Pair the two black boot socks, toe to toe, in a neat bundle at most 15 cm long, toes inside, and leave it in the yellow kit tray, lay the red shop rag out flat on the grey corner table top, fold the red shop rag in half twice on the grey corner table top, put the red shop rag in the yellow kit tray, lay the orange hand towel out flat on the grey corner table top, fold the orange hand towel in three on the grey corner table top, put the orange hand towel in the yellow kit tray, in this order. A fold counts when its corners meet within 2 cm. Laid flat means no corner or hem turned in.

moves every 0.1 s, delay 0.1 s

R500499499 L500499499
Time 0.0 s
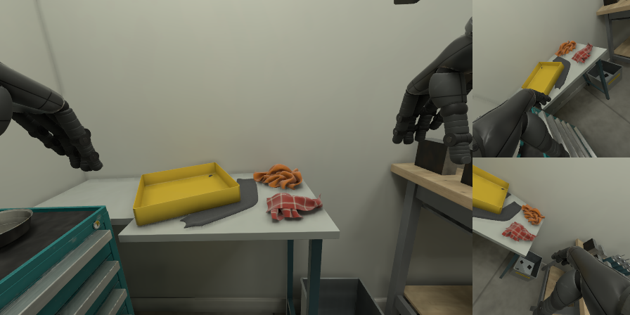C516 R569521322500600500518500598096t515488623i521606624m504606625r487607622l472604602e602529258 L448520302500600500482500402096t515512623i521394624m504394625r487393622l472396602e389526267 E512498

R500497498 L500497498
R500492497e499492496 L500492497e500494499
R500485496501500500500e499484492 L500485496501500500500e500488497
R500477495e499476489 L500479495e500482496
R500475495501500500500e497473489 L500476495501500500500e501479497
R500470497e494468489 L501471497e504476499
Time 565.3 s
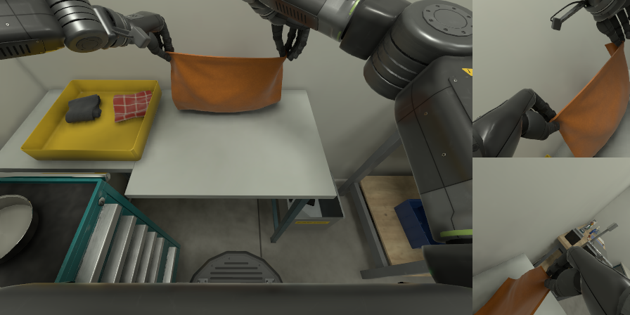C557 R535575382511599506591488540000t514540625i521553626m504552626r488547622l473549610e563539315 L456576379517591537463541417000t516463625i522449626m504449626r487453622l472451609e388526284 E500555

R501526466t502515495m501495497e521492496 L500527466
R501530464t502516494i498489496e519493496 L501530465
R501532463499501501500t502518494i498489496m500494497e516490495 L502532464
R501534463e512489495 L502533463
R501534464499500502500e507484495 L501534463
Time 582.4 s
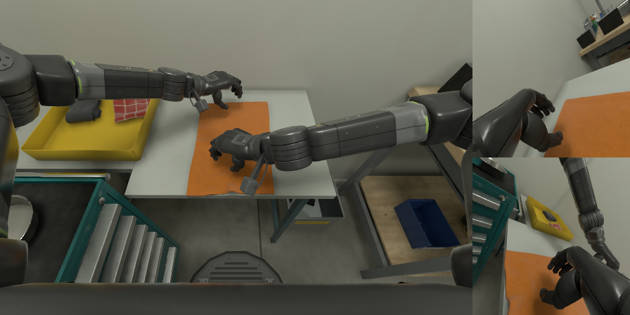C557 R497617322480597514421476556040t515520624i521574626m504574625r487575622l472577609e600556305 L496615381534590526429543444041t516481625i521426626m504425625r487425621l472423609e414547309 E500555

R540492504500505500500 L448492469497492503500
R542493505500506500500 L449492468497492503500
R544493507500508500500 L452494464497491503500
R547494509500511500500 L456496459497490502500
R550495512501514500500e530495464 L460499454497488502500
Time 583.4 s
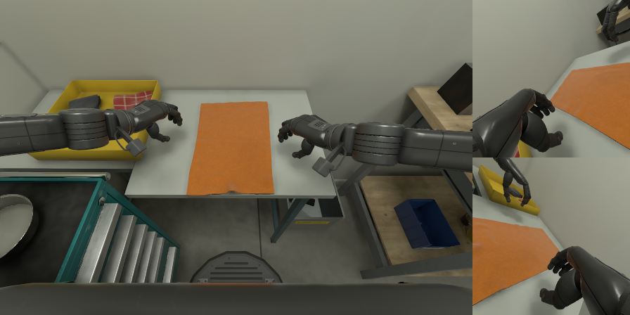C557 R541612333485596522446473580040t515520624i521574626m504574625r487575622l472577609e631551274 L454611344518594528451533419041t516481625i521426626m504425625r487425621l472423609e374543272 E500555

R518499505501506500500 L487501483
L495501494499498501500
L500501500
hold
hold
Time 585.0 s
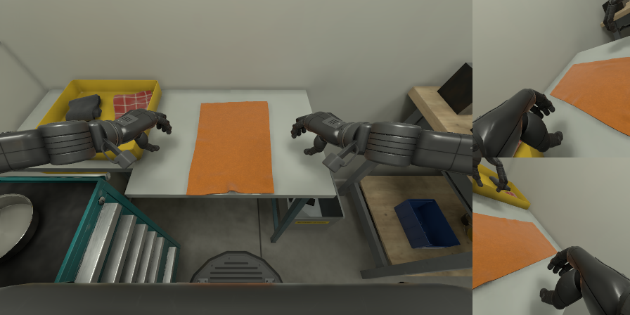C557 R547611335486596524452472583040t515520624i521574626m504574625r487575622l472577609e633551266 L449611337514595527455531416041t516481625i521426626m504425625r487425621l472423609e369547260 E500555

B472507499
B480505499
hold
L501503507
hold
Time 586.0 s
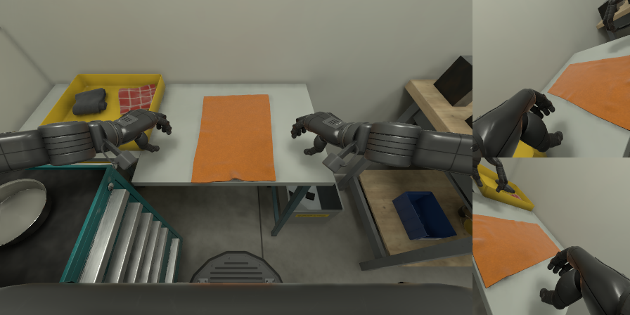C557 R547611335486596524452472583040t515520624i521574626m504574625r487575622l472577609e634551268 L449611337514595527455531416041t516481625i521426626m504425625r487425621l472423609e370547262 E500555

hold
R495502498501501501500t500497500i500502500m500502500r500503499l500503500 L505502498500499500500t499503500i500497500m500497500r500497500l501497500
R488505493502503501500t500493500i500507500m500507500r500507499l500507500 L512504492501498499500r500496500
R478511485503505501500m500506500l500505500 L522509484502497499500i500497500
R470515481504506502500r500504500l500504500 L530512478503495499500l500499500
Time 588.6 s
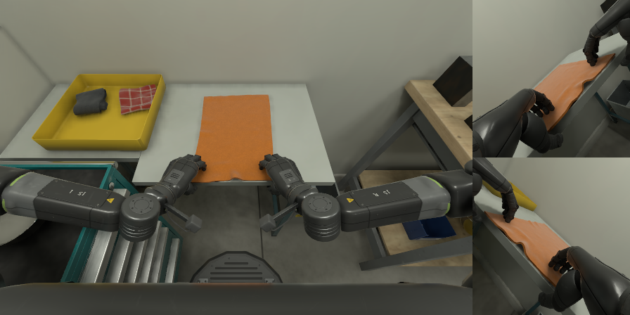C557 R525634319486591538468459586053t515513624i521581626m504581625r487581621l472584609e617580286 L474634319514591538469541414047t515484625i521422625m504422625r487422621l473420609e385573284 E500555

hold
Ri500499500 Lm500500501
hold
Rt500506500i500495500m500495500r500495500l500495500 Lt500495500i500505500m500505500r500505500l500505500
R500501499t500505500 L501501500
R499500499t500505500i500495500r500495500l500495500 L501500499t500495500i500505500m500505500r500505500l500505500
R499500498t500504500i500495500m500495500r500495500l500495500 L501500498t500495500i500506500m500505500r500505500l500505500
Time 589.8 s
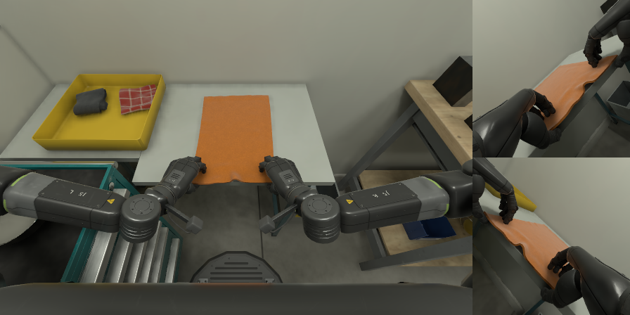C557 R525633319486591538468459586037t515522625i521574626m503575626r487570621l472572609e616580286 L475633318514591539469541414030t515475625i521430626m504429626r487433621l472432609e385573284 E500555

R499499497t500504500i500493500m501494500r500495500l500495500 L499497497t500500499i500509499m500506499r500505500l500505500
R500498497t500505500i500492500m500494500r500495500l500495500e499498502 L499496497t500502500i500508500m500506500r500505500l500505500
R501497497t500505500i500492499m500494499r500495500l501495500e500496502 L498495497i500506499m500505500r500505500l500505500
R501496497t500505500i500491499m500494499r500495500l501495500 L498495498i500507499m500505500r500505500l500505500
R501496497t500505500i500492499m500494500r500495500l500495500 L499495498i500507499m500506500r500505500l500505500
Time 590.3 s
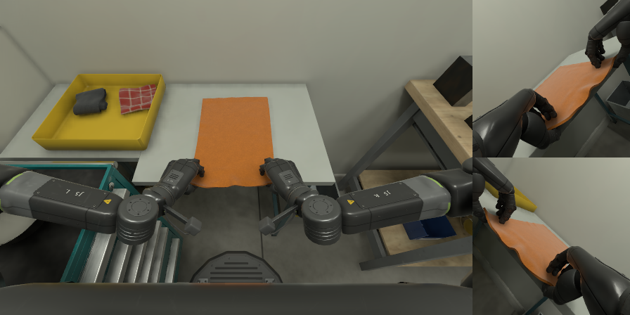C557 R524632317486591538468459586022t515529625i521565626m504567625r487562621l472564609e616579287 L474631317514591538469541414020t515474624i521441625m504438625r487441621l472440609e385572284 E500555

R501495498t500505500i500494500m500495500r500495500l500495500 L499494498m500505500r500505500l500505500
R502494498t500505500i500494500m500495500r500495500l500495500 L499494497i500504500m500505500r500505500l500505500
R502494498t500505500i500494500m500494500r500495500l500495500 L499495498i500504500m500505500r500505500l500505500
R501494497t500505500i500494500m500495500r500495500l500495500 L500496498i500504500m500505500r500505500l501505500
R501495497t500505500i500494500m500495500r500495500l500495500 Li500505500m500506500r500505500l501504500
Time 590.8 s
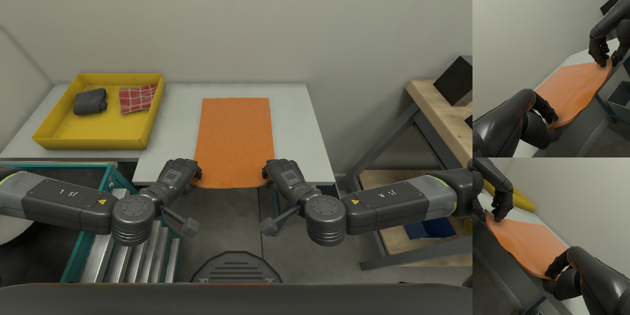C557 R525630316486592538468460586006t515536625i521555626m504559626r487554622l472556609e617578286 L474629316514591538469541414012t515474625i521448625m504446626r487449622l472447609e384571283 E500555

R501496498t500506500i500493499m500494500r500495500l500495500 Li500505499m500506500
R501497499t500507500i500492498m500495500r500495500l500495500 Lm500505500
Rt500509499m500494500 Lt501485497i500505498m500502498l500501500
Rt500504498i500495498m500494499 Lt502474493i499509496m500504497
Rt500511497i499493498m500498499 Lt503468489i498513494m501506496
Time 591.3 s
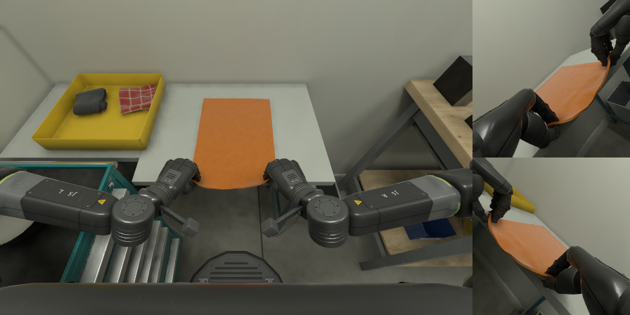C557 R525628316486592538468460586000t515538626i522553626m504552626r487547622l472549609e617578286 L474628316514591538469541414001t516469624i521454624m504453625r487453622l473451609e384571283 E500555

Rt501524492i498485494m501494496
Rt503534487i497481492m501492496 Lt502472488i497516492m501507497
Rt503536484i497479490m501490495
Lt502472488i497515493
Rt503534485i495479491m501490495 Lt502472488m500508496
L500499499
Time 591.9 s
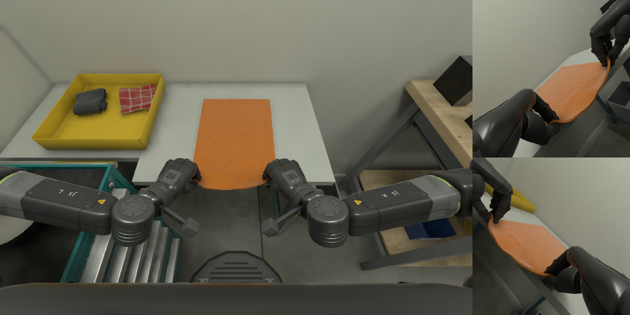C557 R525628316486592538468460586000t516542626i524553626m504551626r487547622l472549609e617578286 L474628316514591538469541414000t516466624i522453625m505454625r487453622l473451609e384571283 E500555

hold
Rm500490495
hold
hold
R500494504 L500494504
R501488510 L500488510499500500500
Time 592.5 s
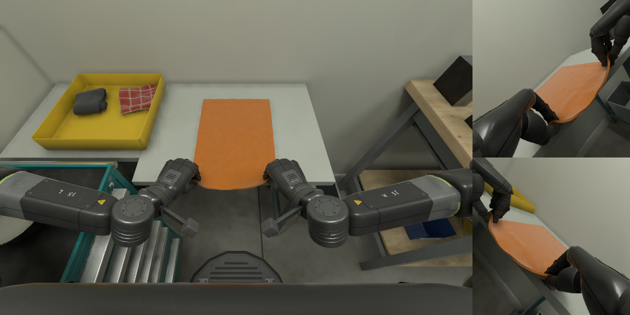C557 R525628316486592538468460586000t515542626i522553627m504551626r487547622l472549609e617578286 L474628315514591538469541414000t516466624i521453625m507454625r487453622l473451609e384571283 E500555

R502479520499500500500 L500478520m498507496
R502472527498500500500e504471507 L501471527498500501500
R502465533497500499500 L501464533497500501500
R502460535497500499500 L501460536497500501500t502471488e503462508
R502456537497500499500 L501457538497500501500
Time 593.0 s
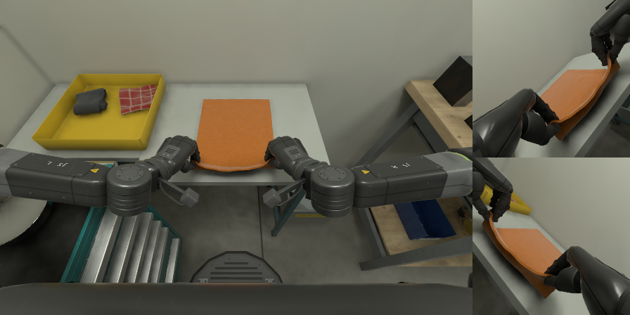C557 R526617327487593535468463587000t515542626i522553627m504551626r487547622l472549609e618568288 L474617327513593535468537413000t516466624i521453625m505454625r487453622l473451609e383562285 E500555

R502454538497500499500 L501454538497500502500
R502452539497500499500e496463506 L501452539497500502500
R501453539496500499500e496464506 L501453539496500501500
R501455541496500499500e493466507 L501455541496500501500
R502458543497500499500e491471508 L501457543497500501500
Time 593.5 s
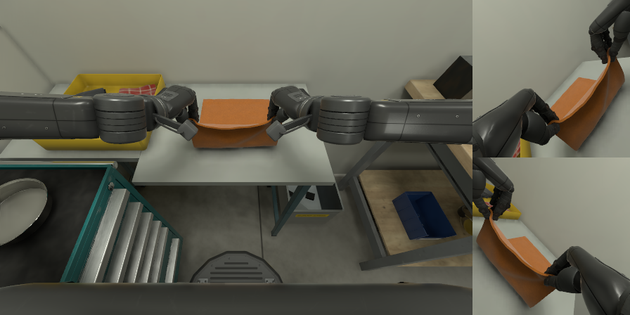C557 R527596345489595530467468589000t515542626i522553627m504551626r487547622l472549609e618551291 L474596345511595530467532411000t516466624i521453625m505454625r487453622l473451609e385544287 E500555

R502461546497500499500 L500460546497499501500
R502464548497500499500 L501463548497499501500
R502471549497500499500 L501470549497500501500
R502476549498500499500 L501476549498500501500e523485515
R501486548498500499500e477491516 L500486549498500501500e525490517
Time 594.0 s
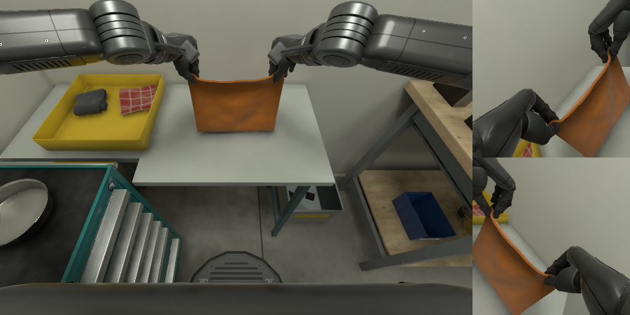C557 R527580368490597524467474591000t515542626i522553627m504551626r487547622l472549609e612540296 L474579368509597524467526409000t516466624i521453625m505454625r487453622l473451609e393532292 E500555

R501495548498500499500e474494518 L500495549498500501500
R501504547 L500504548
R501511546499500499500 L499512546499500501500
R501520542 L499520542
R501527538 L499527538e525518519
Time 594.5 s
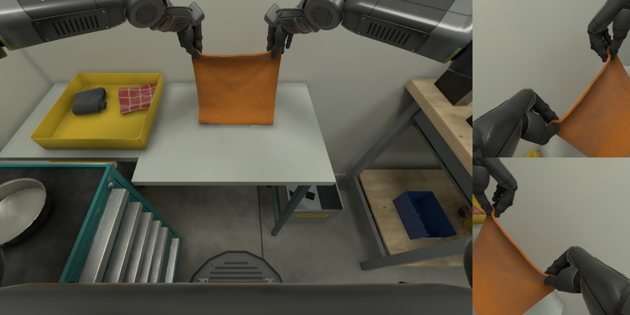C557 R527579390492598521466478591000t515542626i522553627m504551626r487547622l472549609e600538304 L474578390508597521466522409000t516466624i521453625m505454625r487453622l473451609e405531301 E500555

R501534532 L499535532
R501538526501501500500 L499538526501499500500
R501540518502501500500 L500540518
R501539513 L499538513
R500531508 L499531508502500500500
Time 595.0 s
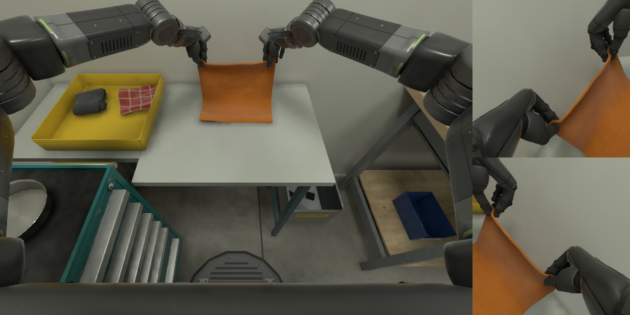C557 R527596404492597521466477591000t515542626i522553627m504551626r487547622l472549609e590548310 L474595404508597521467523408000t516466624i521453625m505454625r487453622l473451609e415541308 E500555

R500521505501500500500 L499521504
R500510502 L499510501
hold
hold
hold
hold
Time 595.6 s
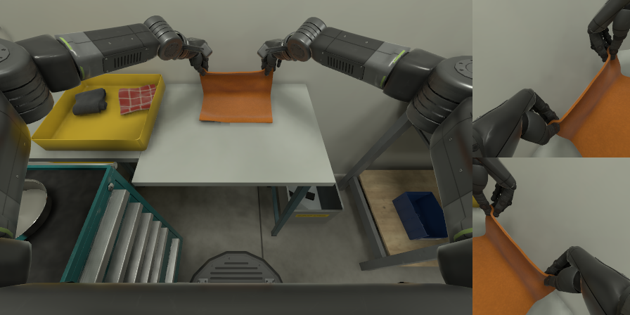C557 R527604406492597522466476591000t515542626i522553627m504551626r487547622l472549609e587554311 L474603406508597523467524409000t516466624i521453625m505454625r487453622l473451609e417547310 E500555

hold
R501499498
hold
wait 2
R500501494501500500500 L500501494
R500504488e509499496 L500503489501500499500e493497496
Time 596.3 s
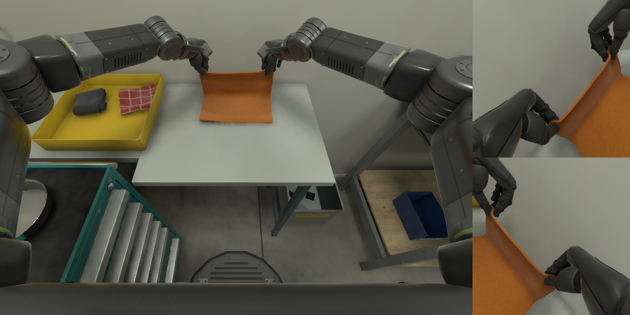C557 R528604406492597522466476591000t515542626i522553627m504551626r487547622l472549609e588554311 L474603406508597523467524409000t516466624i521453625m505454625r487453622l473451609e417547310 E500555

R500508478503500501500e518501492 L499507480503500499500
R501511471504500502500 L499510472504500498500
R501515465506500502500 L499514465505500498500
R501518464506500502500 L500518463506500498500
R500520467506500503500 L499521465507500498500
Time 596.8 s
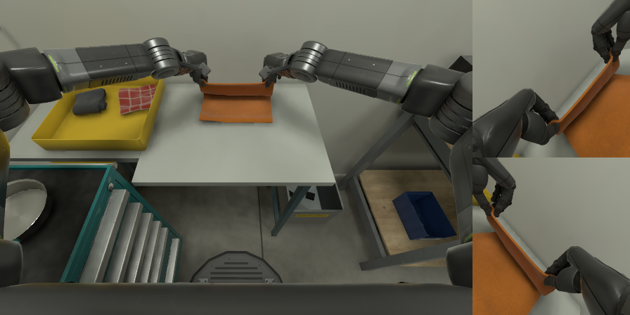C557 R528609395490595529467469589000t515542626i522553627m504551626r487547622l472549609e597556307 L474608395510595528468530410000t516466624i521453625m505454625r487453622l473451609e409548306 E500555

R500522470506500503500 L499523469507500498500
R500524475506500502500 L499524474506500498500
R500523480505500502500 L500525479505500498500
R500522486504500501500e505520491 L500524485504500498500
R501519491503500501500 L500522491
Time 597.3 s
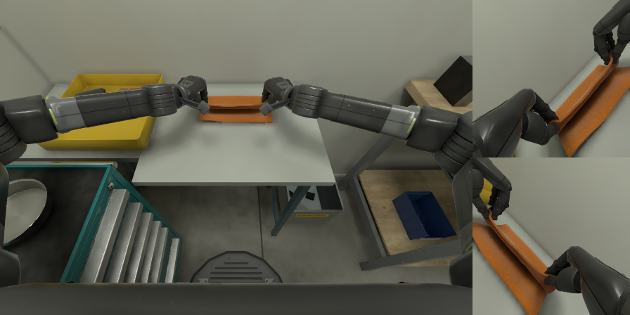C557 R528620384486592537469460586000t515542626i522553627m504551626r487547622l472549609e605569300 L474619383513592538469540414000t516466624i521453625m505454625r487453622l473451609e399563299 E500555

R500515495 L500516495
R501511497 L500511497501500500500
R500504499
L500501499
hold
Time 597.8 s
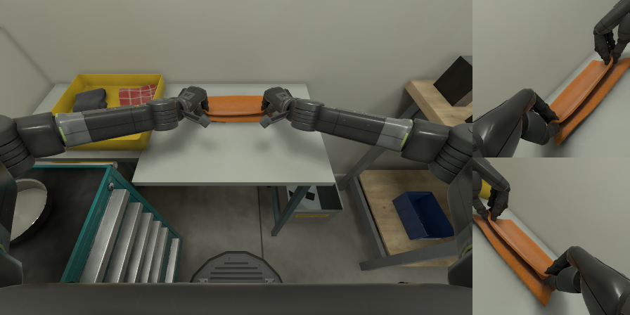C557 R528626382486591539469458585000t515542626i522553627m504551626r487547622l472549609e606574298 L474625382514591540469542415000t516466624i521453625m505454625r487453622l473451609e398570297 E500555

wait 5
Rt503530487i497481492m500493495r500502500l500502500 Lt502474490i498513494m500505497r500498500l499498500
Rt501512495i499496498m500503498r500507500l499508501 Lt500488495i499498500m499494499r500492500l498491501
Rt500490499i499509499m500514500r500518500l499519501 Lt499503499i500486501m499484500r500480502l499484501
Rt500484499i499514499m501511499r499519500l500519500 Lt499510500i500482501m499481501r500482500l500483500
Rt501481499i499516500m501514500r500514500l501514499 Lt499513501i500483500m500484501
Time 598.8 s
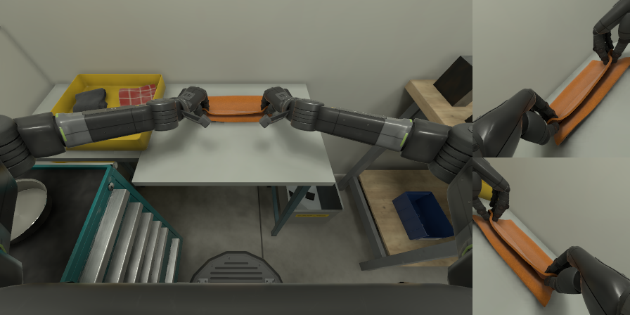C557 R528626382486591539469458585000t514541625i522556627m504556625r487555622l471557610e606574298 L474626382514591540469542415001t516463623i521447626m504448624r487444622l471443610e398570297 E500555

Rt500488499i500509499m500508499 Lt500509501i500490499r501495499l501494499
Rt500496499i500502499m500504500r501502500 Lt500503501i500497499l501496499
Rt500500501
Rt500501500
Rt500501500
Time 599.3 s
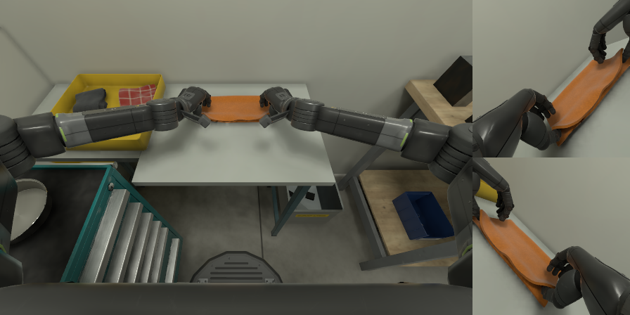C557 R528626382486591539469458585029t515525624i521569625m504568625r487569622l472571609e606574298 L474626382514591540469542415029t515475625i521431625m504432625r488432622l472430609e398570297 E500555

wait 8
L500498498
hold
hold
hold
R500499498498501500500 L500499498498499500500
R501499496495502499500 L499500496495498501500e503489505
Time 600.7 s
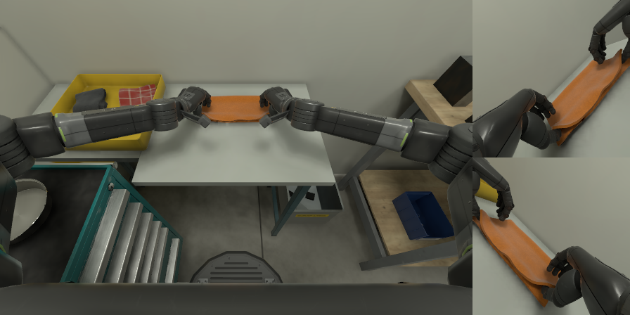C557 R528626382486591539469458585028t515526624i521569625m504568625r488569622l472571609e606574298 L474625382514591540469542414029t515475625i521432625m504432625r488432622l472429609e398570297 E500555

R501499493491504497500 L499500493491496503500
R502500489488505496500 L498500490488495504500
R503500486488505496500 L497500485488495504500
R504500483491504497500 L495499483491496503500
R504494482497503498500 L495494482
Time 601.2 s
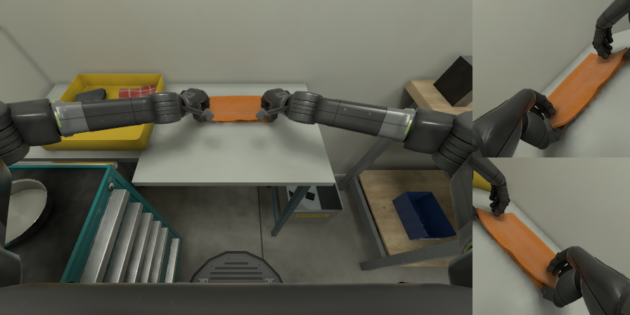C557 R529627377492596525473474593028t515526624i521569625m504568625r488569622l472571609e605569300 L473626377508596526474527407028t515475625i521432625m504432625r488432622l472429609e399563300 E500555

R505487483502501500500 L495487484502499500500
R508480488505499501500e516492490 L494480487505501499500
R511476492505496501500 L491476491505504499500e483489488
R519476495501492500500 L483476495501508500500e482478487
R526479496496488498500 L476479497496512502500
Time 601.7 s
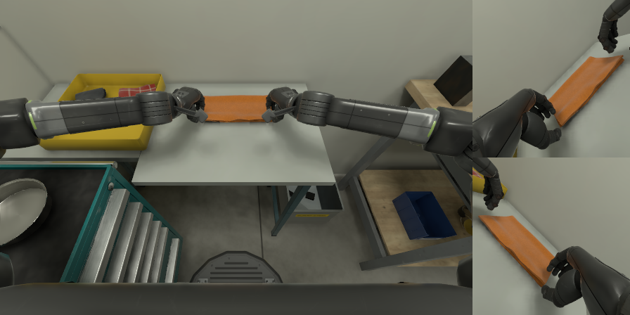C557 R533619372492595529472470591028t515526624i521569625m504568625r488569622l472571609e610566297 L470619371508596528472530409028t515475625i521432625m504432625r488432622l472429609e394560296 E500555

R530483497493486497500 L473483497493514503500
R530484497492486497500 L473484497492514503500
R524487498493489498500 L478487498493511502500
R517490498495492498500 L485490499495508502500
R508495499497495499500 L492494499
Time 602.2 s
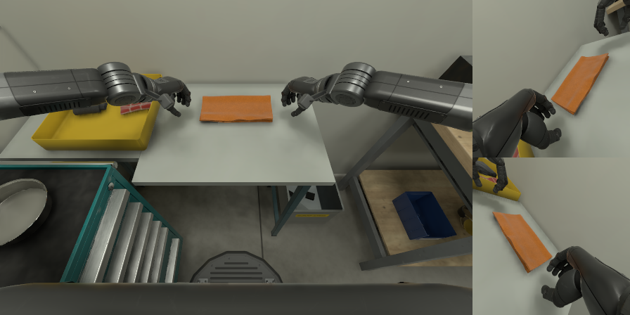C557 R545612370491598517453481586028t515526624i521569625m504568625r488569622l472571609e619553290 L458612370509598517453519414028t515475625i521432625m504432625r488432622l472429609e387546290 E500555

R504498499
hold
hold
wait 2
R494500506498503499500 L506501506498498500500
R488503515496506498500 L512503514496495501500
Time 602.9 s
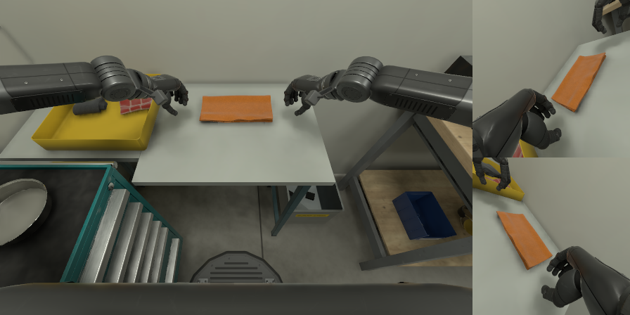C557 R547612370491599515450483585028t515526624i521569625m504568625r488569622l472571609e619551290 L457611370508599515451517414028t515475625i521432625m504432625r488432622l472429609e387543289 E500555

R480506527494509497500e467496531 L520506526494491503500e535496529
R475509535492511497500 L525509534492488504500e546497537
R471508539491513497500 L529509539491487504500e555499538
R471509538490514496500 L529509539490487504500
R472508536491513496500 L528508536491487504500
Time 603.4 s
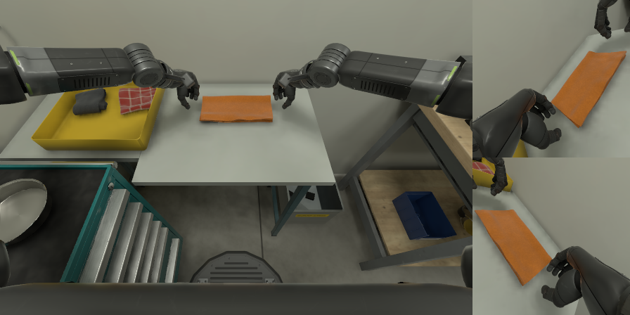C557 R538615383496600505463494593028t515526624i521569625m504568625r488569622l472571609e603551303 L465615382503600505464506407028t515475625i521432625m504432625r488432622l472429609e403542303 E500555

R475509532492512496500 L526509532492488503500
R482511522495508497500 L518511522495492502500
R490513512498505498500 L510513512498495502500
R497515504500502499500 L503515504500498501500
R499515500 L501515501
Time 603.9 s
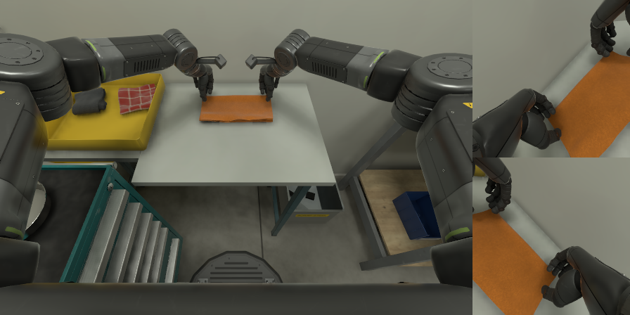C557 R528620395501600493478507597028t515526624i521569625m504568625r488569622l472571609e580554313 L475620394499600493479493403028t515475625i521432625m504432625r488432622l472429609e425548312 E500555

R500515500 L500514500
R500513500 L500514499
R500510500 L500510500
hold
R500497498 L500496499
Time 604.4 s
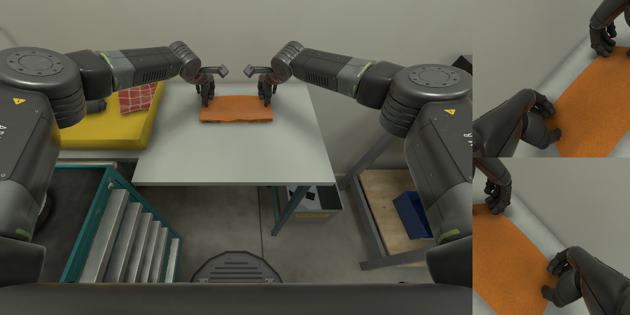C557 R528627396502600493479507597028t515526624i521569625m504568625r488569622l472571609e578558313 L476627395499600493479493402028t515475625i521432625m504432625r488432622l472429609e428553313 E500555

R500491498i500500501m500501501 L500490498
R500483498e501489500 L500482498e499488500
R500476496e504486500 L500476495
R500475488e511482497 L499475487
R500478479 L500479478
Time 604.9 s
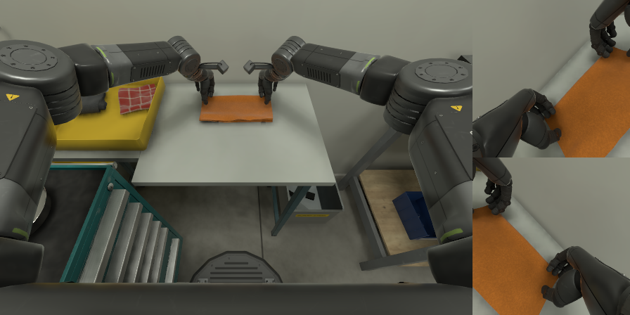C557 R528622396502600493479507598028t515526624i521569626m504569626r488569622l472571609e579555313 L476622395499600493479493402028t515475625i521432625m504432625r488432622l472429609e427549313 E500555

R501484476 L500484477
R500489480 L500489480
R500495488 L500494488
hold
hold
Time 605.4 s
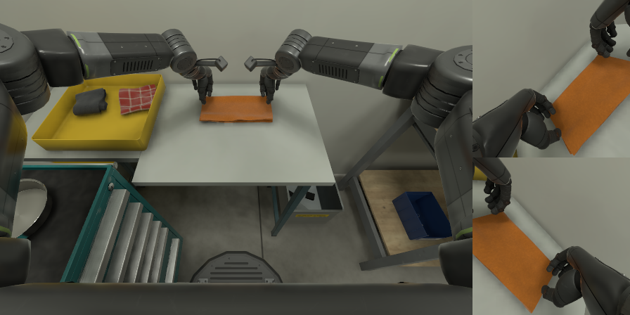C557 R528616388502600493479507598028t515526624i521568626m504569626r488569622l472571609e586550312 L476616387499600494479494402028t515475625i521432625m504432625r488432622l472429609e420542311 E500555

R500499499
hold
R499498497t500494500i500505499m500505499r500506500l501505500 L501498497t500505499i500495500m500495500r500494500l500495500
R498497496500499500500t500489500i500511499m500511499r500511500l501510500 L501498496500501500500t500510499i500489500m500489500r500489500l501491500
R496497493500497500500t500484501i500516500m500515500r500512500l500515500 L503497493500503500500t500515500i500485500m500485500r500488500l500486501
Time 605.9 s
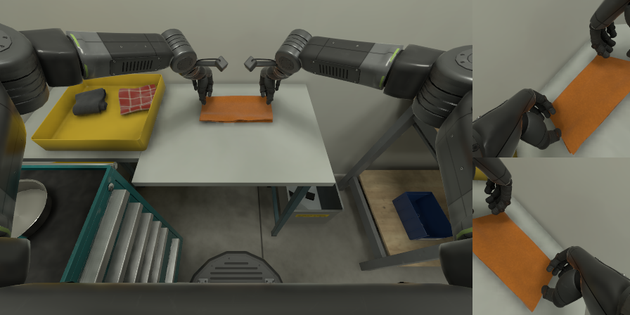C557 R528616387502600493479507598030t515525624i521569626m504569625r488570622l472572609e587550311 L476616387499600493479493402030t515476625i521431625m504431625r488430622l472428609e420542310 E500555

R494496489500495501500t500482500i500517500m500517500r500514500l500517499 L505496489500505500500t500517500i500483500m500483500r500486500l500484499
R492496486501494501500t500484500i500515500m500515500r500516500l500514497 L507495485501506500500t500516500i500485500m500485500r500485500l500486498
R492495485501494500500r500512500l500508498 L507495484501506500500r500488500
R491496485501494500500i500504500 L507496484501506500500l500496499
R492498486501494500500 L507498485501505499500
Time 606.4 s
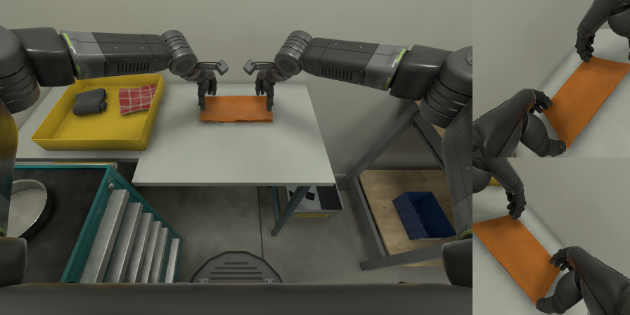C557 R525615383502600494472506596076t515501624i521593625m504592625r487592622l472594607e589549310 L478615382498600494472494404075t515498624i521408625m504408625r488408622l473406607e417541309 E500555

R494501489 L505501488500504499500
R496504493500497500500 L504505492500503500500
R498507496 L502508496e503501501
R499510497 L501510498
R500511498e498503501 L500509499
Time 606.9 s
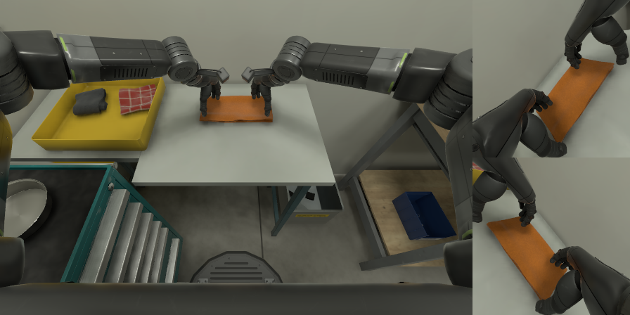C557 R522616379502600495466506594079t515500624i521593625m504593625r487594622l472595607e591550310 L481616378498600495466495406078t515500624i521407625m504407625r488406622l472405607e416541309 E500555

R500510499 L500510499
R500508499 L500509498
R499505499 L500506499
R500503499 L500503499
hold
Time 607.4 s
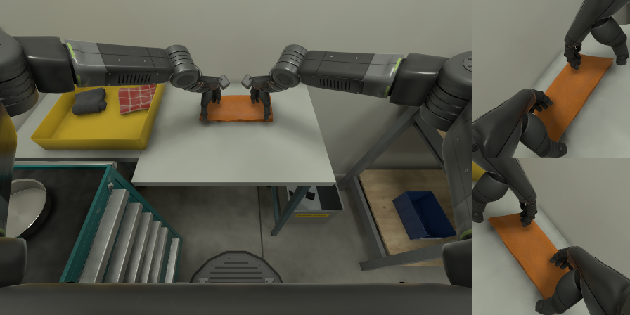C557 R522621378502600495465506594079t515500624i521593625m504593625r487594622l472595607e590551310 L481620377498600495466494406078t515500624i521407625m504407625r488406622l472405607e416543309 E500555

hold
hold
R500504499 L500504499
R500510499 L500510499
R500516499 L500516499
R500517498 L499517498
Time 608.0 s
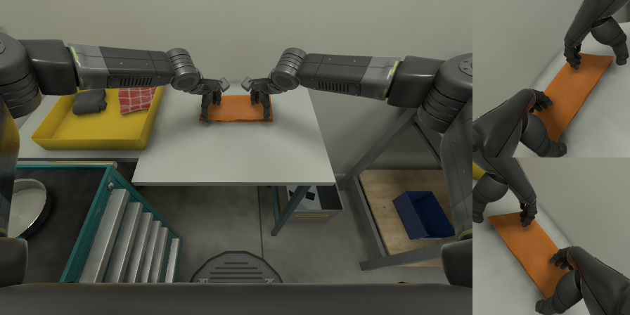C557 R522623379502600495465506594079t515500624i521593625m504593625r487594622l472595607e589553310 L481623378498600495466494406078t515500624i521407625m504407625r488406622l472405607e417545310 E500555

R498513495 L498513495
R496508489 L496507489
R491503476 L491502476e486495494
R487502463 L486501464e475492488
R484501454 L483501455e470494485
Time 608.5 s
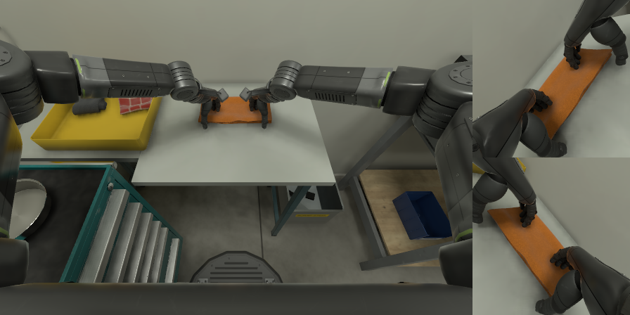C557 R520628373502600495466505594080t515500624i521594625m504594625r487594622l472595607e591555309 L479628372498600496466495406079t515500624i521406625m504406625r488406622l472405607e412545307 E500555

R482501451m500499501 L482501452e467497482
R482501451 L482501452i500501501e470498482
R482501451 L482501452e471498481
R483502451i500499500 L482501451
R483501451e496502502 L482501451i500502500m500501501
